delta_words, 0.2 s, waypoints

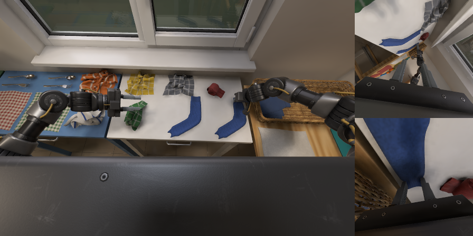R 364 721 465, 1 92 40, -100 -1 3, 35. L -177 548 337, 89 41 21, 16 -70 69, 38. Base. Head 0 64. Camera 1539, 0 90 44, 100 0 0

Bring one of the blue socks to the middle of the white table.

R down 3 away 1 tipaway 0 close 3 L right 0 B500500500
